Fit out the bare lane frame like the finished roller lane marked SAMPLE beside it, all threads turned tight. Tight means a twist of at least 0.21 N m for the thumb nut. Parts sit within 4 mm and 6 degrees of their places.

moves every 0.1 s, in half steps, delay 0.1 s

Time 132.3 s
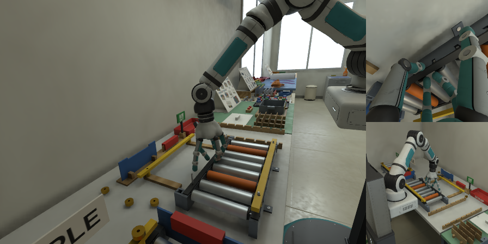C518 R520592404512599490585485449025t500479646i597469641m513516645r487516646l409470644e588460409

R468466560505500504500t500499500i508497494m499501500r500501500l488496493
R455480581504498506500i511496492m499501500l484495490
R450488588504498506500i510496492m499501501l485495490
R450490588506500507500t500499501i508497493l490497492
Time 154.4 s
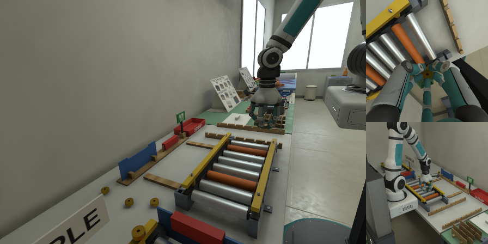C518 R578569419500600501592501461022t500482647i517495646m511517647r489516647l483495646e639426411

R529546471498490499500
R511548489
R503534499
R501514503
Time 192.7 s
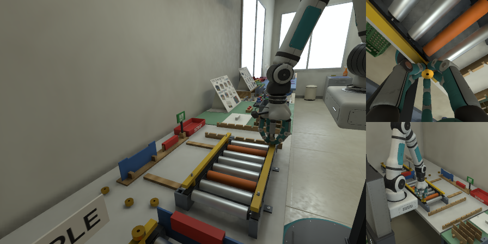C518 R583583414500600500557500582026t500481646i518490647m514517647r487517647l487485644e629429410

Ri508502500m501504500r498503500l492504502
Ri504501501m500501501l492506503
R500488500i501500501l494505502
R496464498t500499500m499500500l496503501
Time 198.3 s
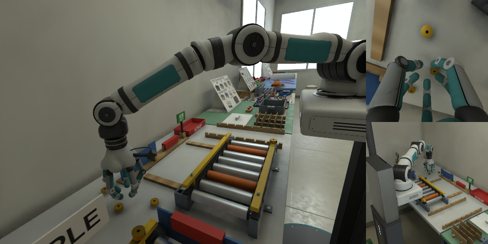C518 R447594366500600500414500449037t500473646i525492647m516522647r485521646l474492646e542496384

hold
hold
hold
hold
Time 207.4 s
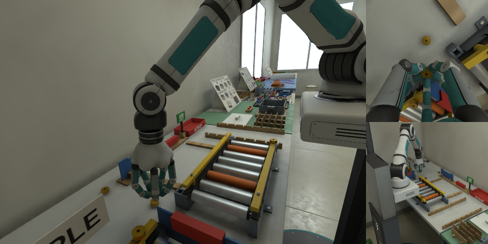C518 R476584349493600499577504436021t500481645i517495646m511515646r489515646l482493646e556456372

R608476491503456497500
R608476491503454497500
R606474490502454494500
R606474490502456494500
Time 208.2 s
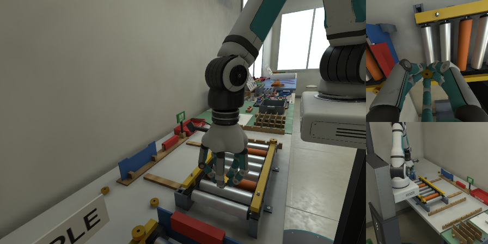C518 R521573345497600500600503498021t500481645i517495646m511515646r489515646l482494646e584434373

R593502491500462496500
R565520495500474496500
R531534498501488498500
R508530501501496498500
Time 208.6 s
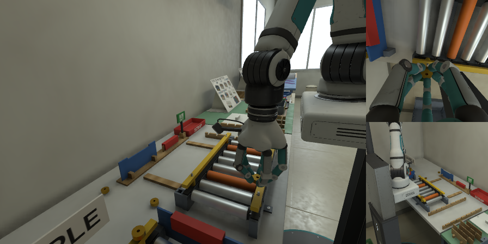C518 R540574343499600500597501524021t500481645i517495646m511515646r489515646l482494646e594430374

hold
hold
hold
R502498501
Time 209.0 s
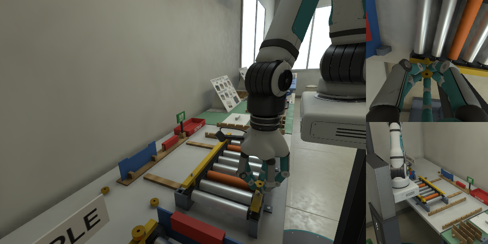C518 R541578343500600501597500526021t500481645i517495646m511515646r489515646l482494646e591431373

hold
hold
R498500499
hold
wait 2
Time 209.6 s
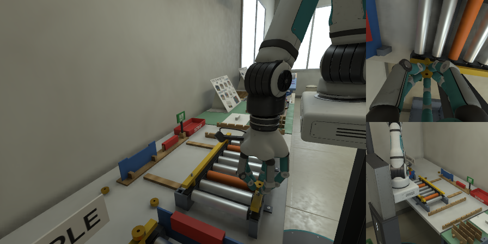C518 R540578343500600501597500526021t500481645i517495646m511515646r489515646l482494646e591432372

R501502503
R500506504497500501500
R500506504
R501506503
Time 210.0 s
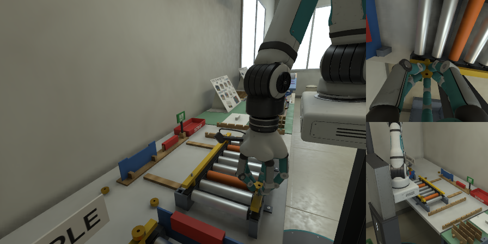C518 R540579343500600500597500526021t500481645i517495646m511515646r489515646l482494646e590432372

R502506501
R502504501
R502504501
R502504501
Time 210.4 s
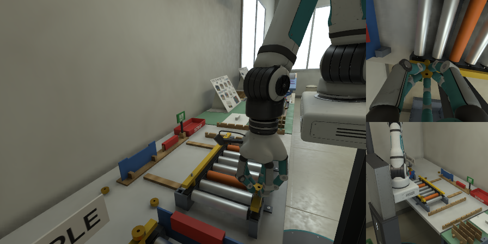C518 R540580343500600499597500526021t500481645i517495646m511515646r489515646l482494646e589432372

R502504501
R502504501500504500500
R501502503500520500500
R500500500500540500500t500510495i482505489m487485489r509485491l515508491
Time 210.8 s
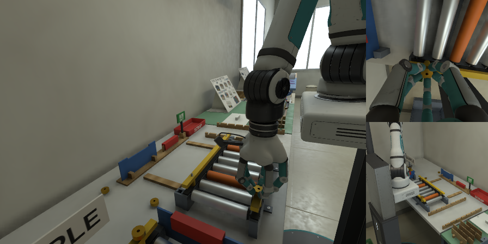C518 R540582343500600499597500523021t500481645i517494647m512515647r490515646l482494646e588433371

R500500500500570500500
R501498503500594500500
R501500503500604500500
R500500500500606500500
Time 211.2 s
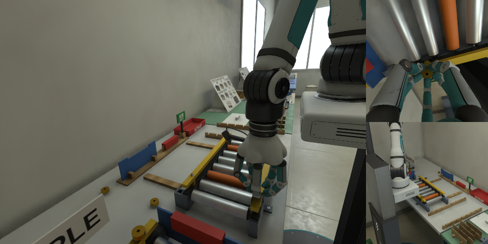C518 R540582343500600499595500469022t500481646i517494647m512515647r490515646l482495646e588433371

R500500500500606500500
R499500502500606500500i482507489m486486489r508484491l515507492
R501500503501606498500
R502500501501608498500
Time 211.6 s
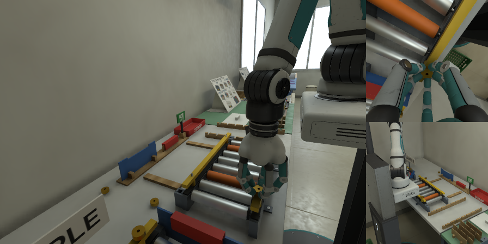C518 R540582343500600499546500411021t500481646i517494647m511515647r490515646l482495646e588433371

R500500500500608500500
R499500502500606500500
R501500503500606500500
R501500503501606498500
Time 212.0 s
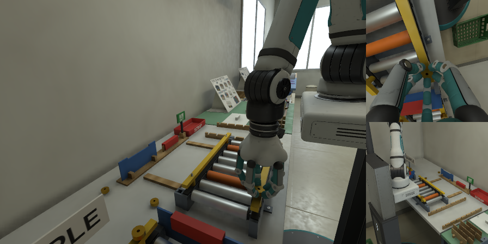C518 R540582343499600500470499405021t500481646i517495647m511515647r490515646l482494646e588433371

R501500503499606497500
R501500503498606499500
R501500503500608500500
R502500501500608500500
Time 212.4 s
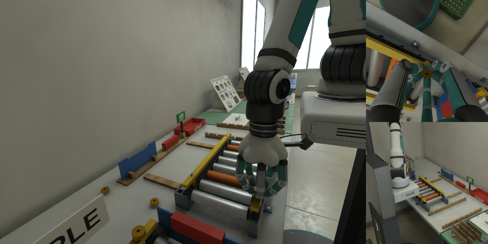C518 R540582343499600500411499454021t500481646i517495647m511515647r490515646l482494646e588433371

R502500501498606499500
R501500503498606499500
R501500503498606499500
R502500501500606500500
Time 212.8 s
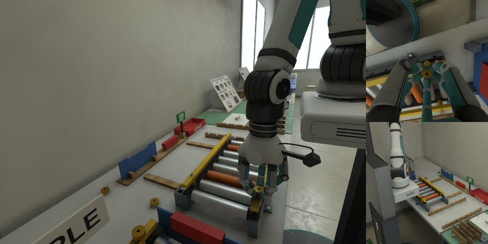C518 R540582343500600500405500530021t500481646i517495647m511515647r490515646l482494646e588433371

R502500501500608500500
R501500503498608499500
R501500503497606501500
R502500501499606502500
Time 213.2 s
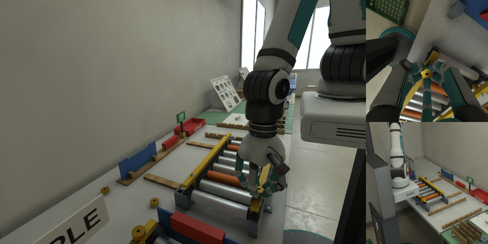C518 R540582343500600500454500589021t500481646i517495647m511515647r490515646l482494646e588433371

R502500501500606500500
R502500501500606500500
R502500501499606502500
R502500501499606502500
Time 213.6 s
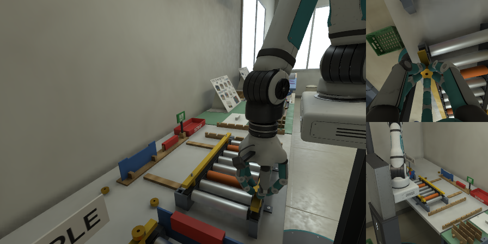C518 R540582343500600500529500596021t500481646i517495647m511515647r490515646l482494646e588433371

R502500501500588500500i482507488m487485488r508485490
R500500500500546500500
hold
hold
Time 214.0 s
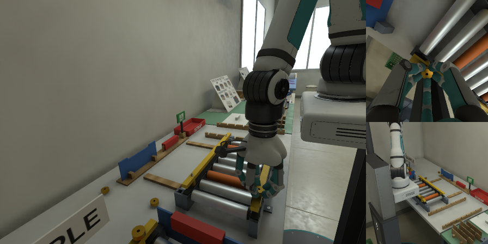C518 R540582343500600500571500570021t500481646i517495646m511515647r489515646l482494646e588433371

Rt500508496i485505491m489488491r507488493l512506493
Rt500503499i494502497m496495497r503495498l505502498
Rt500499500i501500500m501500500r500500501l500500501
R500500500499496502500r499500500l499500500
R502500501499488502500t500499500m500500499r499500500
R502498501500474500500t500499500i500499499m500500499r500500499l499500499
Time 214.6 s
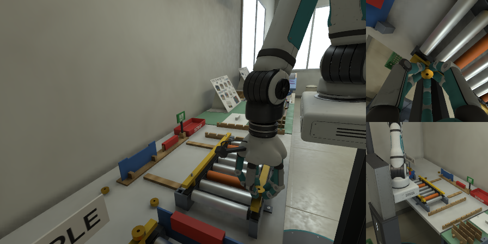C518 R540582343500600499570501572025t500480646i519495647m513517647r488517647l481493647e588433371

R502498501500442500500t500497500i502499500m501502500r499502499l498499500
R502498501500410500500i503498500m501502500l497499500
R504498502500396500500t500499500i502498500r499502499
R502498501500392500500i501499500
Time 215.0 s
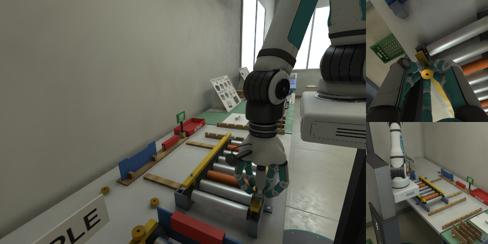C518 R540582343500600500528500596030t500477646i521494647m513519647r487518646l478493646e588433371

R501498503499392502500t500499500i501500500m501501500r499501500
R501498503499392502500i502500500m501501500r499501501l499500500
R503498503500392500500i502499500
R503500503500392500500t500499501i501499500
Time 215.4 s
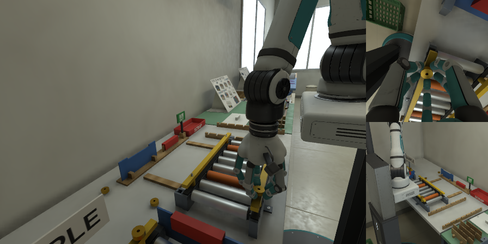C518 R540582343500600500451500587032t500476646i523493647m514520647r486519646l477492646e588433371

R501500503500392500500
R502500501500392500500
R502498501500394500500
R501498503500394500500
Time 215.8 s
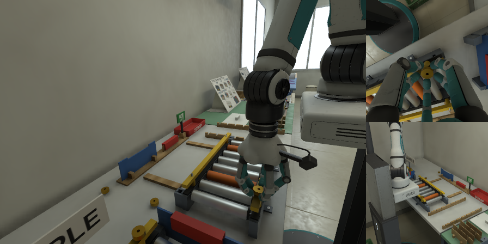C518 R540582343500600500404500526033t500476647i524492647m514520647r486520647l477492646e588433371

R501498503499392502500
R501500503499392502500
R502500501502392501500
R500498500502392501500
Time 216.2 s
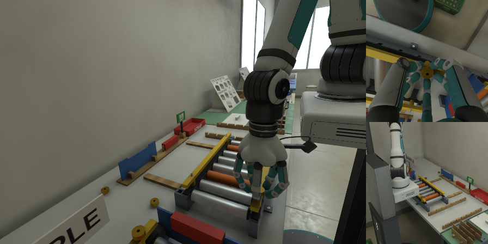C518 R540582344500600499413500450033t500476647i524492647m514520647r486520647l477492646e588433371

R500498500500392500500
R501498503500392500500
R501500503500392500500
R500498500500392500500
